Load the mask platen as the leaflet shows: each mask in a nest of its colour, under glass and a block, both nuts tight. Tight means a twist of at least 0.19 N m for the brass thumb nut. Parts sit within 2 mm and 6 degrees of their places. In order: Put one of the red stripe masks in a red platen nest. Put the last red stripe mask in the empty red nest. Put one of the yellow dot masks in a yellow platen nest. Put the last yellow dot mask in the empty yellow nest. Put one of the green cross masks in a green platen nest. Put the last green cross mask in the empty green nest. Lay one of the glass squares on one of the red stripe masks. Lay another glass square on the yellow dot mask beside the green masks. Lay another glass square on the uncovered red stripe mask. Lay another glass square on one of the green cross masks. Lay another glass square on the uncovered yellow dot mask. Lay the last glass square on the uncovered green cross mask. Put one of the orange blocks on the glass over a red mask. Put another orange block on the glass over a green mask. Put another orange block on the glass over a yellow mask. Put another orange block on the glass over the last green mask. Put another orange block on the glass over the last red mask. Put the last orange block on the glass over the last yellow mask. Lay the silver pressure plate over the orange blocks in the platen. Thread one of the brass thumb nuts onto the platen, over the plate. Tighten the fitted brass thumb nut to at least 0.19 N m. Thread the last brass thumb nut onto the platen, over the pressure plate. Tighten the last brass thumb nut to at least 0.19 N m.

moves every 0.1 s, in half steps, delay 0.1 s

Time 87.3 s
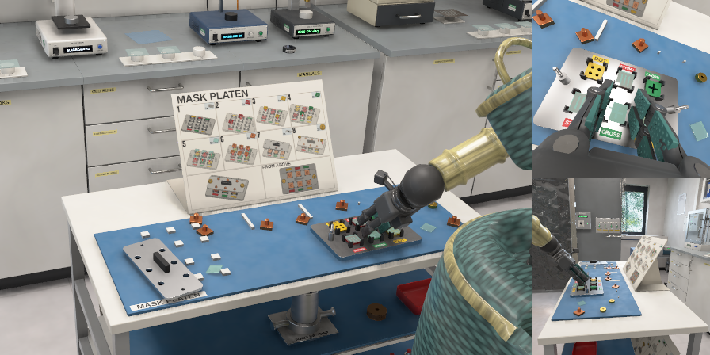C527 R577729637472577558590500543035e698630625

hold
R500480498
R504462502500504500500e513484487
R525452510500522500500e515480483
R548452525500542500519e513476481
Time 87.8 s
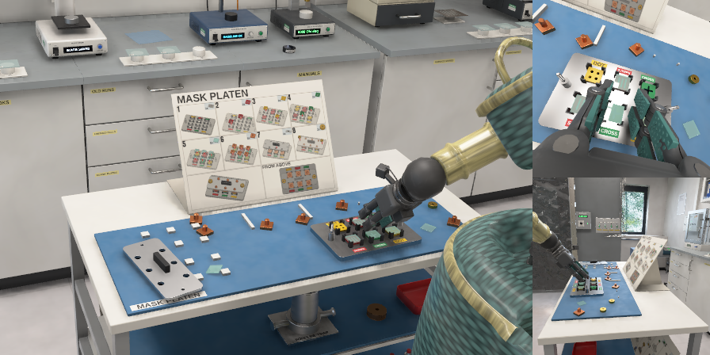C527 R578724638474577559591500540035e699628623

R571462537500556500500e515480483
R585474544500564500500e515488487
R593490548500566498500e513498491
R593504548500566498500e512506497
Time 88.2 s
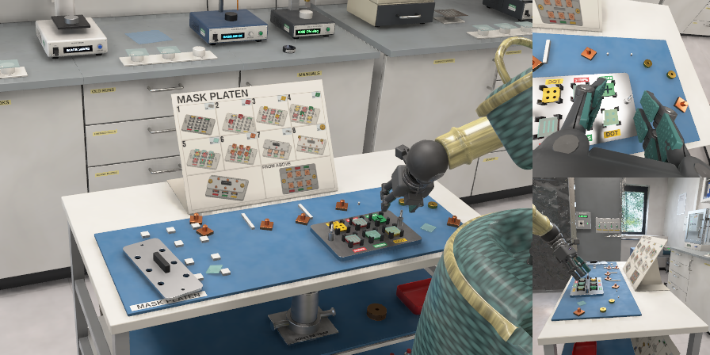C527 R594717646499577564600501500054e704624619

R585516542500560498500e504508502
R573526535500554498500e497510508
R556534526500546498500e489514513
R539538519500538498500e483516517
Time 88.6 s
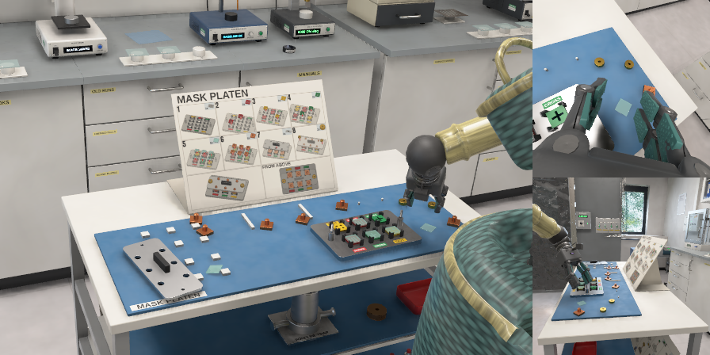C527 R612722655528577557590500456054e706627620

R525536512500530498500
R515532507502522498500
R504522502
R500512500500504500500
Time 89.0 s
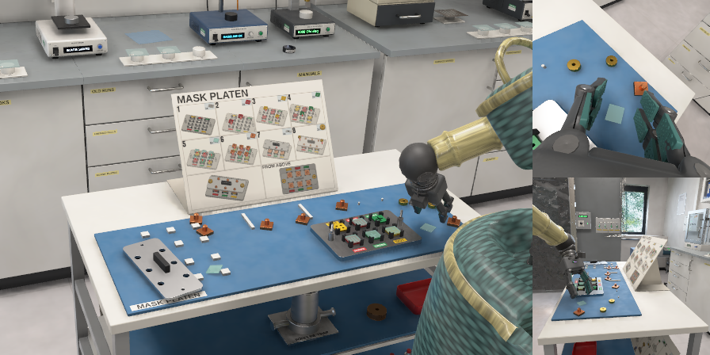C527 R616728657537576553581500442054e702629623

hold
hold
hold
R500512498500500500485
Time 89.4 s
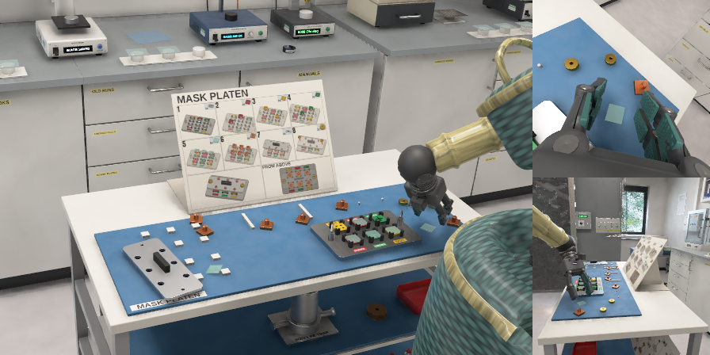C527 R616729657538577552581500441054e701630623

R500526500
R500526500e495518510
R498518500e497514508
R500512498
